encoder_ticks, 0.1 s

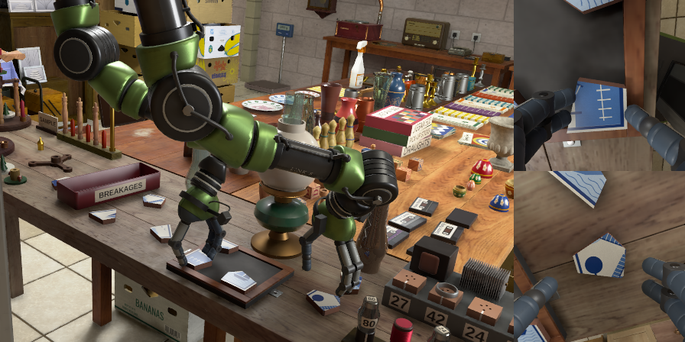R joints 20 9 67 35 -95 60, 466 -291 848, 0 0 -100, 14 -99 0, 80, tips 0 -49 146, 12 48 147, -12 48 147. L joints -44 9 61 31 -94 50, 305 -69 813, 1 1 -100, -98 -18 -1, 47, tips 0 33 145, 12 -30 146, -12 -33 146. Torso joints 816. Base. Camera -172 -964 1380, 53 78 -34, 84 -53 9
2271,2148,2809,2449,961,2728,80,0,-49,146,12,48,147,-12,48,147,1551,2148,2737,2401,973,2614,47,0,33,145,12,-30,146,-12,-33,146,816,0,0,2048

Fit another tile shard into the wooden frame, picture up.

2271,2148,2809,2449,961,2728,80,0,-49,146,12,48,147,-12,48,147,1551,2146,2740,2401,972,2615,33,0,30,145,12,-28,146,-12,-30,146,816,0,0,2048
